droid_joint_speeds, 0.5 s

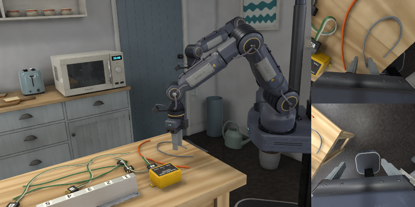R joints -36 42 6 80 -20 72 49, 441 60 166, 0 0 -100, 0 -100 0, 110. L joints 27 30 5 89 -26 56 -22, 468 417 53, 0 0 -100, -22 -98 0, 31. Torso joints 513. Camera 255 1403 522, 27 -92 -28, -96 -27 -7

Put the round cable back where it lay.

[0.00, 0.00, 0.00, 0.00, 0.00, 0.00, 0.00, 0.00, -0.02, -0.30, 0.04, -0.01, 0.09, 0.30, -0.09, 0.07, 0.000]
